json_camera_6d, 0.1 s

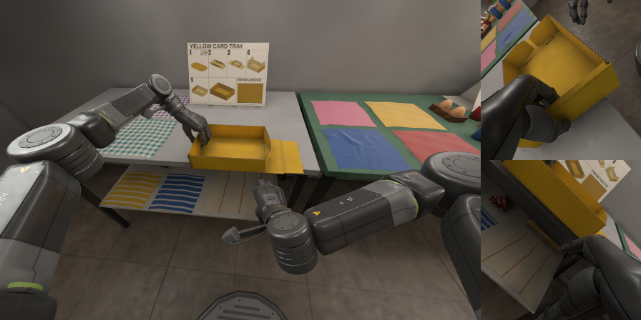R 58 142 485, 0 50 87, -11 -86 49, 96, tips 15 -12 123, 23 106 124, 4 106 125, -12 107 122, -28 104 102. L -161 -62 621, 1 70 71, -98 -13 15, 5, tips 15 -39 124, 21 -60 125, 5 -59 124, -12 -62 121, -27 -61 109. Base. Head 6 36. Camera 1265, -2 -70 -71
{"right": {"position": [0.058, 0.142, 0.485], "rotation": [-0.994, 0.095, -0.059, -0.111, -0.864, 0.492], "gripper": 0.096, "thumb": [0.015, -0.012, 0.123], "index": [0.023, 0.106, 0.124], "middle": [0.004, 0.106, 0.125], "ring": [-0.012, 0.107, 0.122], "little": [-0.028, 0.104, 0.102]}, "left": {"position": [-0.161, -0.062, 0.621], "rotation": [-0.197, 0.697, -0.689, -0.980, -0.130, 0.149], "gripper": 0.005, "thumb": [0.015, -0.039, 0.124], "index": [0.021, -0.060, 0.125], "middle": [0.005, -0.059, 0.124], "ring": [-0.012, -0.062, 0.121], "little": [-0.027, -0.061, 0.109]}, "base": [0.000, 0.000, 0.000], "head": [0.106, 0.627]}

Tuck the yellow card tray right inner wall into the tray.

{"right": {"position": [0.058, 0.142, 0.485], "rotation": [-0.994, 0.095, -0.058, -0.111, -0.864, 0.492], "gripper": 0.096, "thumb": [0.015, -0.012, 0.123], "index": [0.023, 0.109, 0.123], "middle": [0.004, 0.105, 0.125], "ring": [-0.012, 0.106, 0.121], "little": [-0.028, 0.104, 0.103]}, "left": {"position": [-0.162, -0.058, 0.618], "rotation": [-0.198, 0.696, -0.690, -0.980, -0.129, 0.151], "gripper": 0.000, "thumb": [0.015, -0.049, 0.120], "index": [0.021, -0.052, 0.123], "middle": [0.004, -0.057, 0.123], "ring": [-0.012, -0.062, 0.121], "little": [-0.027, -0.060, 0.109]}, "base": [0.000, 0.000, 0.000], "head": [0.107, 0.627]}
